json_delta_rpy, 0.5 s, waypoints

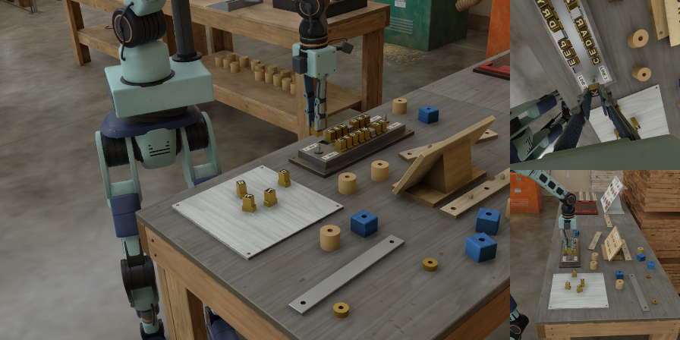R 395 342 117, 0 0 -100, 98 21 0, 19. Base. Camera 1637 -174 704, -85 24 -47, 31 95 -7

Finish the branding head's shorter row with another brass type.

{"arm": {"position": {"x": -45.0, "y": 37.5, "z": -31.1}, "rotation": {"roll": 0.3, "pitch": 0.4, "yaw": 8.7}, "grip": 0.08}, "base": {"forward": 0.0, "left": 0.1, "turn_left": 0.0}}
